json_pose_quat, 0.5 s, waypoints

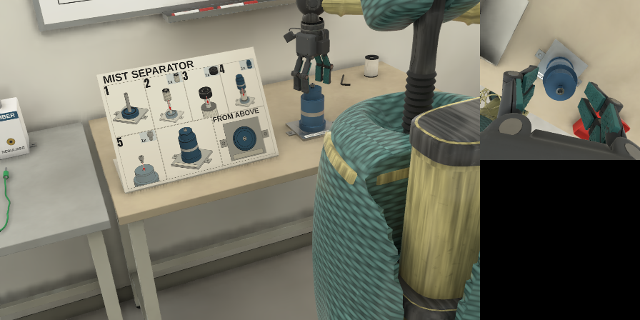R 676 -136 147, 0 0 -100, 36 -93 0, 78. Base. Camera -585 515 700, 83 -27 -49, -35 -94 -6
{"arm": {"position": [0.676, -0.136, 0.147], "rotation": [0.002, 0.983, 0.181, 0.002], "gripper": 0.078}, "base": [0.000, 0.000, 0.000]}

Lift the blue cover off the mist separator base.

{"arm": {"position": [0.676, -0.136, 0.125], "gripper": 0.077}}
